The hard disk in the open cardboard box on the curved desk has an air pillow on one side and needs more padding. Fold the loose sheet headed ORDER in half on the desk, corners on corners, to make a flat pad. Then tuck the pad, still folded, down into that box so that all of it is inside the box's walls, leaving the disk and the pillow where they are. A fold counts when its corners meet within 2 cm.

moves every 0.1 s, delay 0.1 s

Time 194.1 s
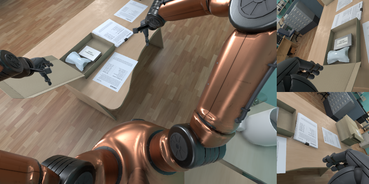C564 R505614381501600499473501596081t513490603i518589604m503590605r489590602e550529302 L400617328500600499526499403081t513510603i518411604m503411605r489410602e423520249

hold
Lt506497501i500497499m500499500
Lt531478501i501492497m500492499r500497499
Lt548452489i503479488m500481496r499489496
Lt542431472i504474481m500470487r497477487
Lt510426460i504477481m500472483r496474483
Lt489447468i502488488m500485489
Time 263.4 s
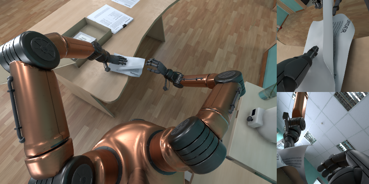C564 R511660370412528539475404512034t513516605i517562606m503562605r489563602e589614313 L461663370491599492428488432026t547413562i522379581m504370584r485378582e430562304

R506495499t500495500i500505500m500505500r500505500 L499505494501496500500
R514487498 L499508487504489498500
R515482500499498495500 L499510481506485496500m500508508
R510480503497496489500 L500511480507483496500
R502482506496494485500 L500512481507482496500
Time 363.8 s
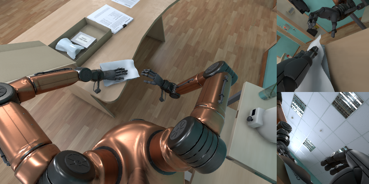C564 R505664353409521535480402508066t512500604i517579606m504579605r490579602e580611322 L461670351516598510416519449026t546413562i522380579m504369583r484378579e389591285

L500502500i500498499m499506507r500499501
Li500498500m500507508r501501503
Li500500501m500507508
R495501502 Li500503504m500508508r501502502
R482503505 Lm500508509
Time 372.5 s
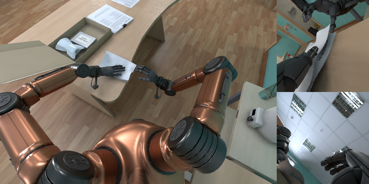C564 R497657355409521535481402508066t512500604i517579606m504579605r490579602e578606324 L458669357517598511416520449025t546413562i522380582m504370585r485379582e387603282

Li501500500m499511511
R500500500 Lr500500499
Lm499512511r500499498
hold
Li500499500r500499499
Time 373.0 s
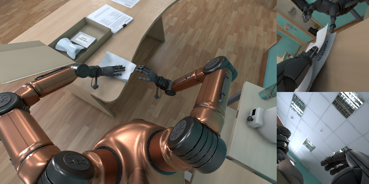C564 R497657355409521535481402508066t512500604i517579606m504579605r490579602e578606324 L458669357517598511416520449025t546413562i523380581m504370585r484379583e387603282

Lr500498498
Lr501499498
R498501502499498497500 L502504496498497503500r501498497
R496502505498495493500 L508504493498494503500m498512512
R496502506497494492500 L508504493498496502500i500500499r500499498
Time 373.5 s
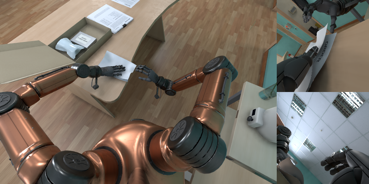C564 R497657355409523534479403508066t512500604i517579606m504579605r490579602e578606325 L458669357516598511417520447025t546413562i523379581m504371585r485379583e388601283

R496502506497494492500 Lm501511511r500499499
R496501504498496494500 Li499500500m503511510
L499504498497500503500i500500501m504511510
Li500500501m505510510r500498498
Lm505510510
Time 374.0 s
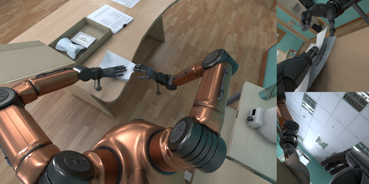C564 R495658357409534525467406510066t512500604i517579606m504579605r490579602e575600327 L461669355516598512420520444025t546413562i522379581m500372586r485378582e388596284

R500500500 L499505498i500499499m506510510
R498502501 L502505498498500503500m506510510
R495504502 L505505496498498503500
R493506503 L506505495498496503500m505511510
R492509503 L505504494498496502500
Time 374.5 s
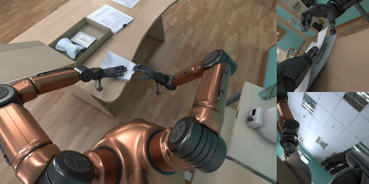C564 R494659357409534525467406510066t512500604i517579606m504579605r490579602e574601327 L461669355516598512421520442025t546413562i523378580m503371586r485378582e390593286

R490513504 L503503495
R489515504 L501503497497500503500
R490515504 Lm503510509
R493514503
R495512502
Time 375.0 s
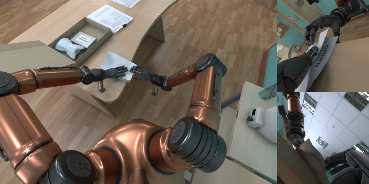C564 R489665359409534525467406510066t512500604i517579606m504579605r490579602e569608329 L463669354515598513424520438025t546413562i523378580m504372587r485378582e394582290

R497509501 Lm503509509
L497500499498503503500
R500501500 L495495500498505503500
Rm500499500 L491491502498506502500m502508507
L488489504499507502500m501506505
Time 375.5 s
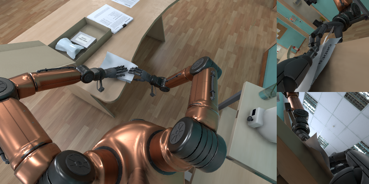C564 R487670360409534525467406509067t512500604i517580606m504580605r490579602e567612329 L462668354515598512422519440024t546413562i523378580m505374589r485378582e391588286

Ri500498500m500498500 L487493505499507501500m500502501
L489499505499506500500m498494495
L493506503m497493493
Ri501498500 L497510501m498493494
Rm499497500 L499511500m499496496
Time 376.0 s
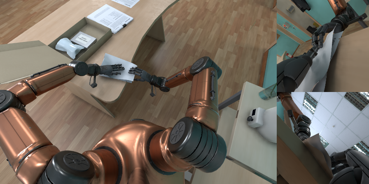C564 R487670360409534525467406510067t512500604i517580605m504580605r490579602e567612329 L457666356515598509416517449023t546413562i523378580m505376591r485378582e387599282

L500510500
Ri500497500 L500507500m500499498
R500501500 Lr500499499
hold
Rm500497500 Lm500501501
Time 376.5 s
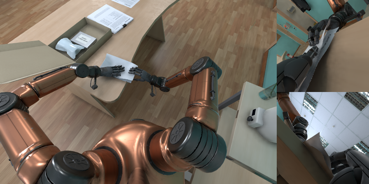C564 R487670360409534525467406509067t512500604i518579605m503579605r490579602e567612329 L457670356516598510416519449027t546413562i523378580m504369583r485377580e387602282

hold
R500498500500499500500 Lm500502501r499501500
R502494500 L500503500m500502501
R504491500500499500500 L498503500499501502500m500503501r500503501
R507492499i500501500m501501500 L496504501r500503502
R508495497 L496503501m500503501
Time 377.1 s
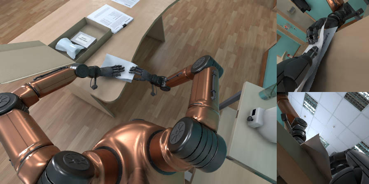C564 R488668360409534524467406509064t512500604i518577605m503576605r490579602e568610329 L456670356516598510416519449027t546413562i523378580m504368582r485377580e387603282

R508499496i500502500m500502500 L495503501499501501500m500504503r500504504
R507501497 Li499501501m500502502
Li499502501r500504505
Li499502502m500505507
Li499504503r500504506
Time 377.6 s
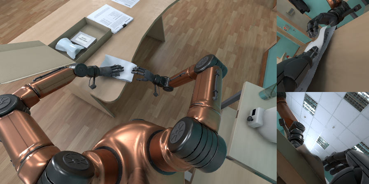C564 R492667358409534524467406509066t512500604i518579605m503578605r490579602e570608328 L455670357516598510415519451027t546413562i523378579m504369581r485378580e387605281

Li499504504m499506508r500505506
L499503500498500502500m499505507r499503505
Li500503503m499507508
hold
R501502501 Li500502503m499507508r499502502
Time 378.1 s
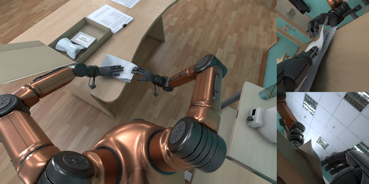C564 R492667359409534524467406509066t512500604i518579605m503578605r490579602e570608328 L455670357516598510415519451025t546413562i522380581m504370583r485378582e387604281

R503506502500498500500 Lm499507508r499501501
R503508502 Lm499507508
R503509502 Lm499507508r499502501
R502509502 Li501501502r499501501
R501508502
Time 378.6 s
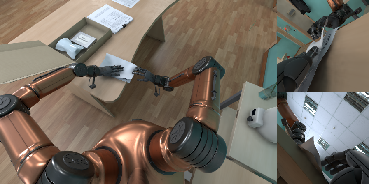C564 R493669359409534523467406508066t512500604i518579605m503578605r490579602e569611328 L455669357517598511415520451025t546413562i522381582m504370585r485379583e387605281

R500507502 Lm499508508r499501499
R499507501 Lr499500499
R497505502 Li501501501m498508508r499500498
R496503502 Lr499500497
R495501502 Li501501500r499499496
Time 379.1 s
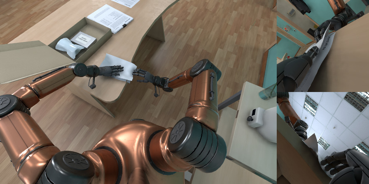C564 R493674360409534523467406508067t512500604i518580605m503578605r490579602e568615328 L455669357517598511415520451025t546413562i522380583m504371585r485379584e387605281

R496499502i499498500 Li501501500r499498494
R497497502 Lr500500499
R497496501 Lm498509509
R498495501i500499501 Li500500501r501501503
R499494501 Lm498509510r501501503
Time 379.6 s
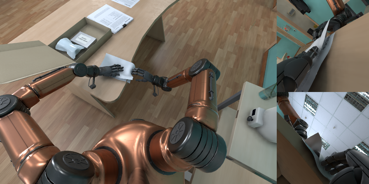C564 R491673361409534523467406508066t512500604i517578605m503578605r490579602e567614328 L455669357517598511415520451025t546413562i523380581m504370584r485379580e387605281

R498494500 Lm498510510
R498495501i501500500 Lr500500501
R498496501
Lm498511511r500499500
Ri500501499
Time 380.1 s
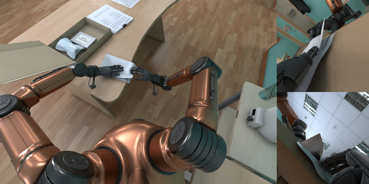C564 R490670361409534523467406508065t512500604i518577606m503578605r490579602e567612329 L455669357517598511415520451025t546413562i523379582m504370584r485379582e387605281

R500500500
Ri501502500 Li500501500r500499499
hold
Lm498512511
Ri500501500
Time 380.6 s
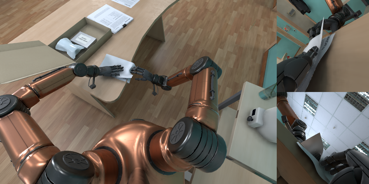C564 R490670361409534523467406508066t512500604i518579605m503579605r490579602e567612329 L455669357517598511415520451025t546413562i522380581m504370585r485377581e387605281

hold
R502502500 Lm498512512
R505504499 Li500500501
R509504497
R513503495
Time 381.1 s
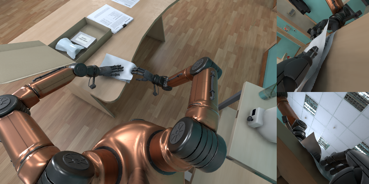C564 R492671361409534523467406508066t512500604i518579606m503579605r490579602e567612329 L455669357517598511415520451025t546413562i522380581m503370585r485377581e387605281

R519499493i500499500
R521494492502500499500 Li500500499m499513512
R518493493514498498500e512493495
R515495495528496496500
R514495496538495495500 Lm499513512
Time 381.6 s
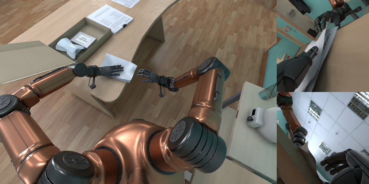C564 R501669357409532526465407494066t512500604i518578605m503579605r490579602e573610326 L455670357517598511415520451025t546413562i522380581m504371585r485377581e387605281

R515494496542495495500
R515494496542495495500 L502505498i500500501
R515495496543495494500 L506505497
R514495497543494494500 L509506497m499513512
R513495499543494495500e505484499 L510506497497501503500m501513512
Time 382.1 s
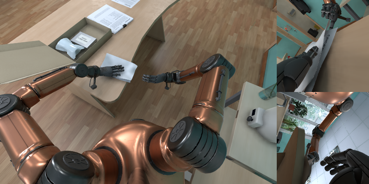C564 R509666355408516537461444427066t512500604i518578605m503579605r490579602e575605326 L457670357517598511416520451025t546413562i522380581m501371586r485377581e387604281

R510496502543493495500e505486499 L509506496m503513512
R507497505543493495500 L509506496
R504498507543493495500 L510506495497502503500m505512512e505496507
R502499509542492495500e487477507 L510506495m506512512e505499506
R499499511542491495500e479474511 Lm507513512e506497508
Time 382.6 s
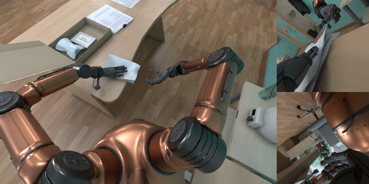C564 R513664356405497530469512406066t512500604i518578605m503579605r490579602e577596326 L461669356517598511415521451025t546413562i522380582m499371585r485377581e388603283

R496499514543490495500e480475509 L502505498m507513513
R495500515543490495500e483477506 Lm507513513
R494499516542490495500e484478505
R493500516542490495500e487479502 L501506498498501503500
R493499517542491495500e494481499 Lm505514513
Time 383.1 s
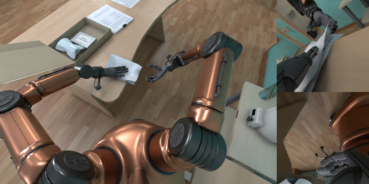C564 R511663363400491503491584447066t512500604i518578605m503579605r490579602e567583330 L462670355517598510415520451025t546413562i522380582m503370585r485377581e389603284

R494499515539491496500
R495499512533492496500 Lm505514512
R497500507520496497500
R499499503507499499500 Lm504514512
hold
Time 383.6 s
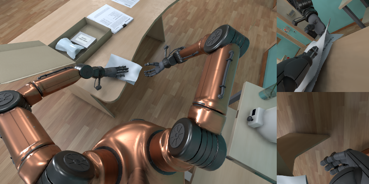C564 R508663369401500488500600499066t512500604i518578605m503579605r490579602e567576329 L463669356517598511415521451025t546413562i522380582m504371585r485377581e389603284

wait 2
Li500500499
Lm503515513
R493501497500501500500t500507500i500496500m500495500r500495500
R481502492500503500500
R473502490500503500500t500506500i500496500m500495500r500495500
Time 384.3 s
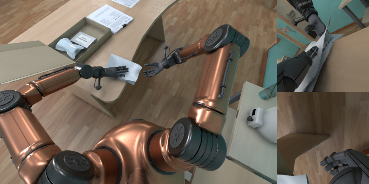C564 R506664368401500489500600500061t512503604i518576605m503576605r490577602e566576329 L463669356517598511415520451025t546413562i522380581m504371585r485377581e389603284

R471501491500503500500t500505500i500496500m500495500r500495500 Li500500501
R472500493t500505500i500496500m500495500r500495500
R475498496t500505500i500496500m500495500r500495500 Lm503515514
R483497499t500505500i500495500m500495500r500495500 Lm502515514
R492497500t500504500i500495500m500495500r500495500
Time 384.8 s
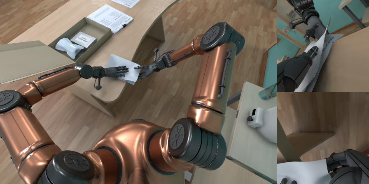C564 R492664364400500492500600500046t513511604i518570605m503569605r490569602e563575330 L463669356517598511415520451025t546413562i522380582m504371585r485377581e389603284

Rt500504500i500495500m500495500r500495500
Rt500504500i500495500m500495500r500495500
R500499500t500504500i500495500m500495500r500495500
Rt500503500i500495500m500495500r500495500
R500499500t500503500i500494500m500495500r500495500
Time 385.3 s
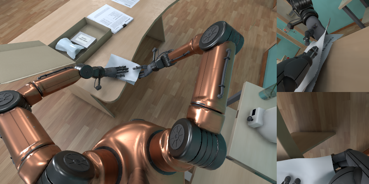C564 R491663364400500492500600500032t513517604i518562605m503561605r490561602e562574330 L463669355517598511415521452025t546413562i522380582m504371585r485377581e389603284

Rt500503500i500494500m500495500r500495500
Rt500504500i500494500m500495500r500495500
Rt500504500i500494500m500495500r500495500
Rt500504500i500494500m500495500r500495500
Rt500504500i500494500m500495500r500495500 Lm502516514
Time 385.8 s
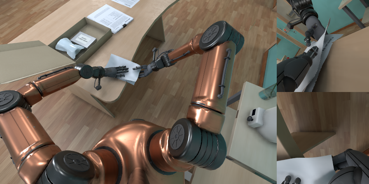C564 R491663364400500492500600500019t513522604i518553606m503553605r490554602e562574330 L463669355517598511415521452025t546413562i522380582m504371585r485377581e389603284

Rt500504500i500494500m500495500r500495500
Rt500504500i500494500m500495500r500495500
Rt500504500i500493500m500495500r500495500
Rt500505500m500495500r500495500 Lm502516514
Rt500505500i500493498m500494500r500495500
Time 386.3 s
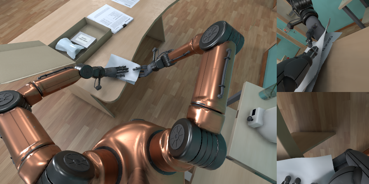C564 R491663364400500492500600500007t513527604i518545606m503546605r490547602e562574330 L463669356517598511415521452025t546413562i522380582m504371585r485377581e389603284

Rt500505500m500494500r500495500
Rt500505500m500495500r500495500
Rt500507500r500496500
Rt500507498i499498499m500497498
Rt501512496i499494498m501495497
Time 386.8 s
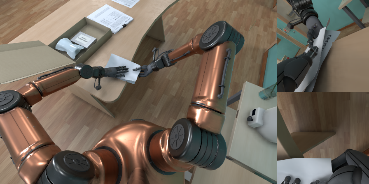C564 R491663364400500492500600500000t513529606i518542605m503540607r489539603e562574330 L463669356518598511415521452025t546413562i522380582m504371585r485377581e389603284

Rt501516494i498491497m501494497 Li500500499
hold
hold
hold
R500499500 Li500500501
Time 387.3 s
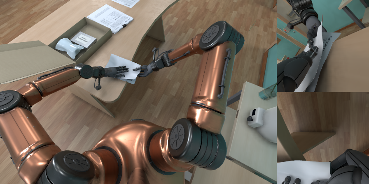C564 R491663364400500493500600500000t512530605i517541605m503540606r489539603e562574330 L463669355518598511415521452025t546413562i522379580m504371586r485377581e389603284

Lm502516515
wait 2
Lm502516514
Li500501501
L500503498
L499490498
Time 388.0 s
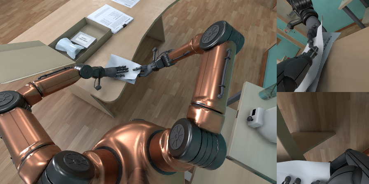C564 R491662364400500493500600500000t512530605i517541605m503540606r489538603e562574330 L463669355518598511415521452025t546413562i522379581m504371586r485377581e389603284

L498476497
L498465497m500510508
L496459495499499502500i500500499m499496496
L491459487499496501500m498487489e490464483
L484463476499493501500m498487489e487461474
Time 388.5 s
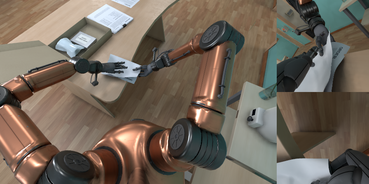C564 R491662364400500492500600500000t512530605i517542605m503539606r490538602e562574330 L462655354515598509415517451018t546413562i522380582m505385598r485377581e387590282

L478470468499490502500m499492492
R499498500499501499500 L474477464498488502500i500500501m500497496
R498489500498501496500 L471486463498487501500m500498497
R496479500498500493500 L469493464499486500500i500500501m500498497
R494473500497500490500 L468500465500485500500
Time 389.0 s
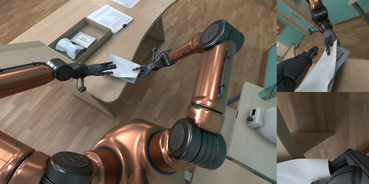C564 R491662364400501493501600499000t512530605i517542605m503539606r490538602e561571329 L451641339511599509424514437024t546413562i522380581m504373589r485377581e382566263

R493471501496500489500 L469504467500485500500
R493471501495500487500 L472504470499486500500
R492471502495501485500 L476502475500488500500i500500499
R491471502494502484500e460466483 L486501487500493500500
R491472501494503483500e453470481 L495501496
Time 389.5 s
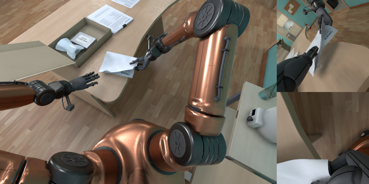C564 R487647365403524493525596491000t512530605i517542605m503539606r490538602e546551324 L433642320508599512445514418023t546413562i522380582m504373589r485377581e393541251

R490473502493503482500e450476480
R490473502493503482500e452483482
R491476501494503483500e457490484
R492480501495503486500e465495487
R495488500496502492500
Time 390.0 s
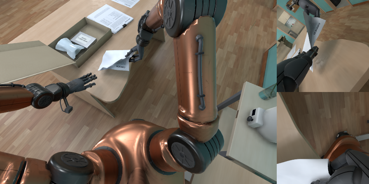C564 R483633366416554494554582478000t512530605i517542605m503539606r490538602e521539314 L432642319507599512447514417024t546413562i522380581m504373589r485377581e394540250

R498496500499500497500
hold
hold
hold
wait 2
R500500499
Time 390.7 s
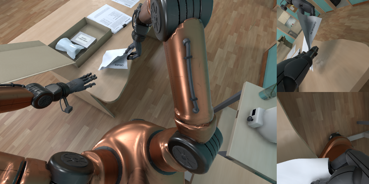C564 R482630366420560493559577475000t512530605i517542605m503539606r490538602e516539312 L432642319507599512447514417024t546413562i522380581m504373589r485377581e394540250

hold
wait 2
R497493500496506496500e486500495
R494486501493512491500e471502491
R490482501492515488500e468504490
R490481501491517488500e475506493
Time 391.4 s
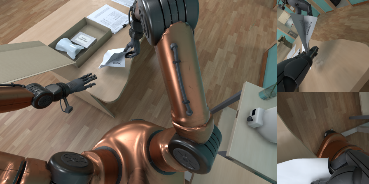C564 R480627367425566498562569463000t512530605i517542605m503539606r490538602e510540310 L432642319507599512446514417024t546413562i522380581m504373589r485377581e394540250

R491481502491517488500
R492482502491517488500
R492485501490518490500
R494489501490520493500
R496492501490520496500
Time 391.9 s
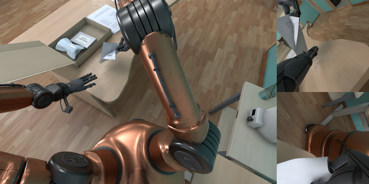C564 R476618368442581507557547432000t512530605i517542605m503539606r490538602e500544309 L432642319507599512447514417024t546413562i522380581m504373588r485377581e394540251

R496493501489520497500
R496494501489520497500
R497495501490520497500
R497495500490520498500
R497495500490521498500
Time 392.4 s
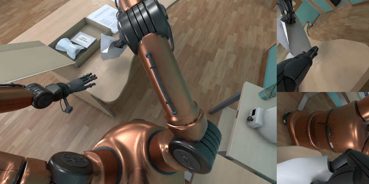C564 R474615368451586512528529408000t513530605i517542605m503539606r490538602e500549313 L432642319507599512447514417024t546413562i522380581m504373588r485377581e394540250

R496495501490521498500
R497496501490521498500
R497496501490520499500
R497495501490520499500
R497496501490521500500
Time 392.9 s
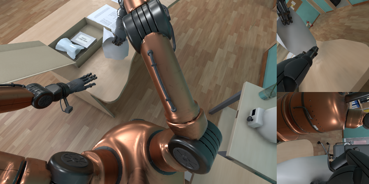C564 R473613369459591513490510401000t513530605i517542605m503539606r490538602e502552316 L432642319507599512446514417024t546413562i522380581m504373588r485377581e394540250

R498497501491521502500
R498498500492521503500
R498498500493521504500
R498498500493521505500
R499498501493522505500 Lm500498497
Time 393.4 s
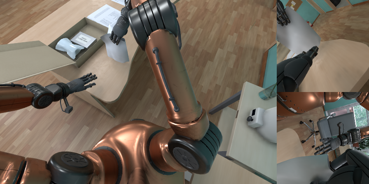C564 R471612370461591514456495410000t513530605i517542605m503539606r490538602e505549316 L432642319507599512446514417024t546413562i522380581m504373588r485377581e394540250

R499499501494522506500
R499499500495521506500
R499499500494521506500
R499499500494521506500
R499499500495521507500
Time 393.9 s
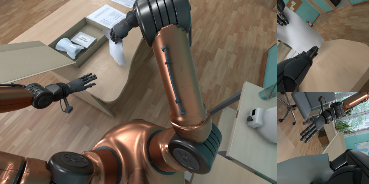C564 R471611370458589520423477441000t513530605i517542605m503539606r490538602e509542312 L432642319507599511446514417024t546413562i522380581m504373588r485377581e394540250

R499500500495521507500
R499500500495521508500
R500500500495520509500
R501501500496519511500
R502503499497518514500
